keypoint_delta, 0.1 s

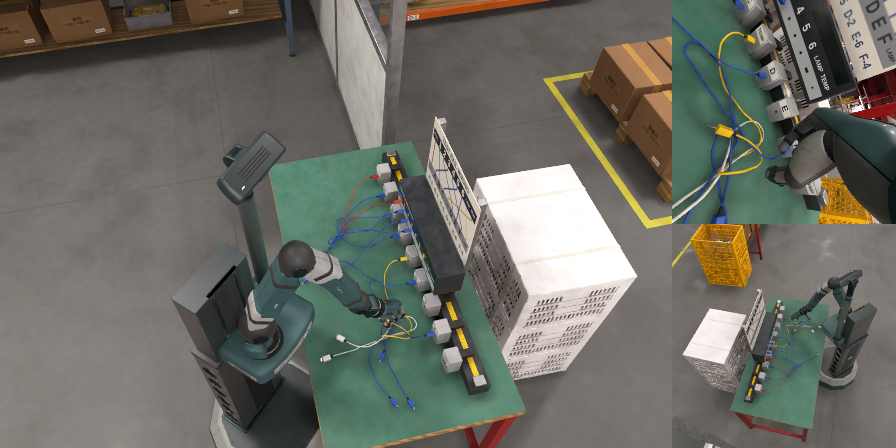R 166 1763 905, 21 94 -25, 80 -2 60, 17, tips 15 25 125, 16 69 126, 7 43 74. Base. Camera 1874, -2 80 60, 100 2 0

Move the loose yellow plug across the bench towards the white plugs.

R498526548529491493514493497t500500500i500500500m500500499 B500500500
